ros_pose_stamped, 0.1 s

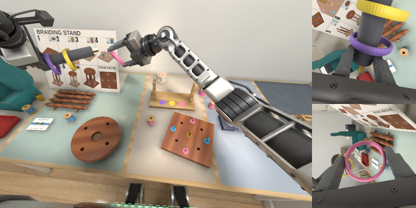R 551 174 225, 16 91 -39, 17 -41 -90, 71. L 438 385 262, 50 34 -80, -66 -44 -60, 33. Base. Head 3 50. Camera 117 4 454, 64 3 -76, 5 -100 0
right_pose: {position: {x: 0.5511, y: 0.1745, z: 0.2247}, orientation: {x: -0.833, y: -0.026, z: -0.113, w: 0.541}}
right_gripper: {position: 0.0713}
left_pose: {position: {x: 0.4382, y: 0.3851, z: 0.2624}, orientation: {x: -0.836, y: 0.447, z: -0.147, w: 0.281}}
left_gripper: {position: 0.0329}
base: {forward: 0.0000, left: 0.0000, turn_left: 0.000}
head: {pan: 0.050, tilt: 0.871}

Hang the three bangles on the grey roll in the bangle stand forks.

right_pose: {position: {x: 0.5595, y: 0.1799, z: 0.2382}, orientation: {x: -0.811, y: 0.040, z: -0.078, w: 0.578}}
right_gripper: {position: 0.0670}
left_pose: {position: {x: 0.4381, y: 0.3849, z: 0.2628}, orientation: {x: -0.836, y: 0.447, z: -0.149, w: 0.281}}
left_gripper: {position: 0.0000}
